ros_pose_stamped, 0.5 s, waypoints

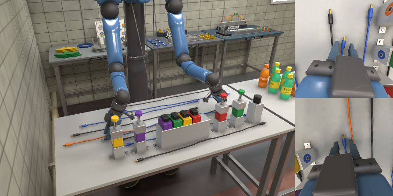R 556 -385 893, 1 -43 -90, -100 -3 0, 34. L 561 332 893, 6 42 -91, 99 -14 0, 34. Base. Camera 1566 -521 1629, -83 30 -47, 35 94 -2
right_pose: {position: {x: 0.5564, y: -0.3848, z: 0.8926}, orientation: {x: 0.699, y: -0.681, z: 0.157, w: 0.152}}
right_gripper: {position: 0.0340}
left_pose: {position: {x: 0.5607, y: 0.3321, z: 0.8927}, orientation: {x: -0.738, y: -0.639, z: -0.163, w: 0.141}}
left_gripper: {position: 0.0335}
base: {forward: 0.0000, left: 0.0000, turn_left: 0.000}

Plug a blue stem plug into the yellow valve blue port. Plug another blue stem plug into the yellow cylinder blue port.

right_pose: {position: {x: 0.5568, y: -0.3850, z: 0.8782}, orientation: {x: 0.699, y: -0.681, z: 0.158, w: 0.151}}
left_pose: {position: {x: 0.5608, y: 0.3317, z: 0.8774}, orientation: {x: -0.737, y: -0.640, z: -0.163, w: 0.141}}
